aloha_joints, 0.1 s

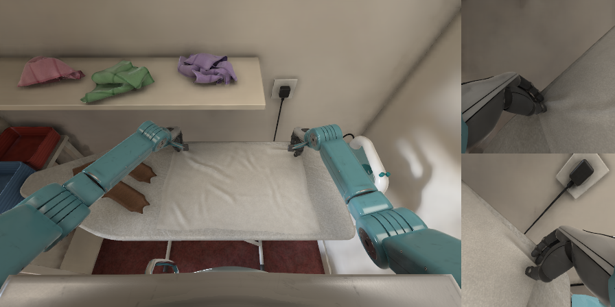R joints 29 12 -17 63 11 -50 12, 572 -249 894, 1 1 -100, 100 -1 1, 19, tips 15 22 124, 21 59 125, 4 52 125. L joints 39 20 -48 62 18 -47 37, 575 202 895, 1 0 -100, -100 1 -1, 2, tips 16 -43 125, 21 -67 126, 4 -52 126. Torso joints 480. Base. Head 0 54. Camera 96 0 1527, 58 0 -81, 0 -100 0
[0.674, 0.351, -0.829, 1.077, 0.317, -0.826, 0.639, 0.02, 0.016, -0.043, 0.125, 0.021, -0.067, 0.126, 0.004, -0.052, 0.126, 0.505, 0.216, -0.289, 1.100, 0.199, -0.872, 0.208, 0.19, 0.015, 0.022, 0.124, 0.021, 0.059, 0.125, 0.004, 0.052, 0.125, 0.480, 0.000, 0.000, 0.000, -0.001, 0.950]

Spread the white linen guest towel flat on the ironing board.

[0.676, 0.344, -0.832, 1.057, 0.321, -0.820, 0.633, 0.00, 0.016, -0.053, 0.122, 0.021, -0.059, 0.124, 0.004, -0.048, 0.124, 0.501, 0.214, -0.290, 1.089, 0.199, -0.866, 0.208, 0.16, 0.016, 0.028, 0.123, 0.021, 0.057, 0.124, 0.004, 0.049, 0.124, 0.480, 0.000, 0.000, 0.000, 0.000, 0.949]
